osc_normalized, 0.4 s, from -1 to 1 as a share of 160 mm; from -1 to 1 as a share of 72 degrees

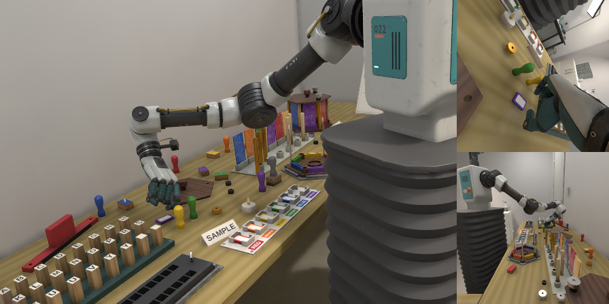R 429 -447 36, 35 15 -92, -36 93 1, 23, tips 17 21 107, 16 73 108, 6 44 74, -10 40 66, -22 39 60. Base. Camera 696 649 546, -38 -87 -32, -90 43 -10

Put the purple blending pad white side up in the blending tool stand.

[-0.003, -0.004, -0.023, 0.000, 0.000, 0.000, 0.53, 0.000, 0.000, 0.000, 0.000, 0.000, 0.000, 0.000, 0.000, 0.000, 0.000, 0.000, 0.000, 0.000, 0.000, 0.000, 0.000, 0.000, 0.000]
